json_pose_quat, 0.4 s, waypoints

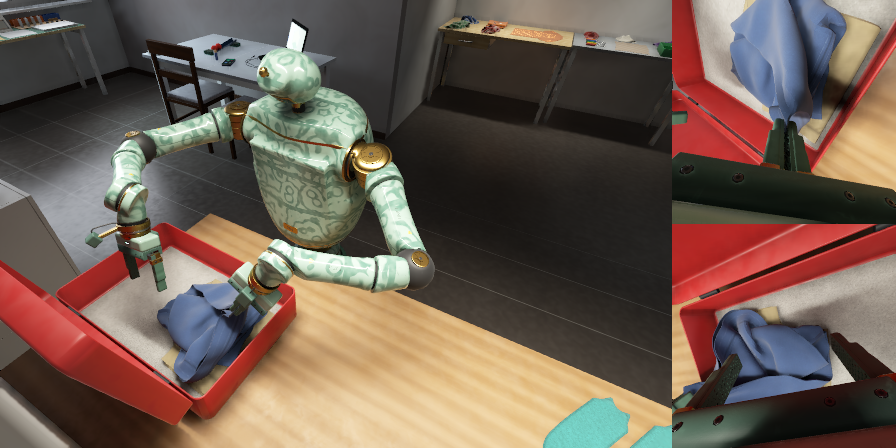R 593 -87 208, 25 24 -94, 3 -97 -24, 109. L 520 138 182, 27 -49 -83, -2 86 -51, 3. Base. Camera 838 605 895, -65 -40 -65, -55 84 3
{"right": {"position": [0.593, -0.087, 0.208], "rotation": [0.122, -0.984, 0.002, -0.127], "gripper": 0.109}, "left": {"position": [0.520, 0.138, 0.182], "rotation": [0.129, -0.046, 0.955, -0.261], "gripper": 0.003}, "base": [0.000, 0.000, 0.000]}

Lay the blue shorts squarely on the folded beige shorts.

{"right": {"position": [0.588, -0.083, 0.182], "rotation": [0.090, -0.984, 0.094, -0.118], "gripper": 0.093}, "left": {"rotation": [0.129, -0.046, 0.955, -0.262], "gripper": 0.001}}
